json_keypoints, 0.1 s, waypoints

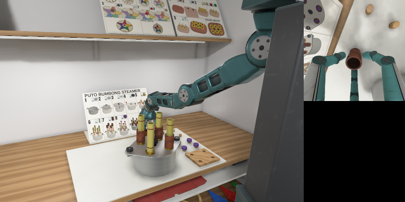R 609 327 62, 7 4 -100, -92 -38 -8, 52, tips 0 -34 152, 30 17 153, -30 17 153. Base. Camera -486 351 573, 96 -4 -28, -4 -100 2
{"arm": {"points": [600.1, 322.5, 182.0, 642.0, 341.0, 65.3, 575.5, 313.5, 59.4], "thumb": [0.0, -34.4, 152.2], "index": [30.0, 17.3, 152.6], "middle": [-29.6, 17.1, 152.7]}, "base": [0.0, 0.0, 0.000]}

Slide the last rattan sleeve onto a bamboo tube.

{"arm": {"points": [600.9, 322.6, 182.2, 643.1, 341.4, 65.6, 576.4, 313.7, 59.5], "thumb": [0.0, -34.6, 152.2], "index": [30.3, 17.4, 152.7], "middle": [-30.0, 17.1, 152.8]}, "base": [-0.2, 0.0, 0.000]}
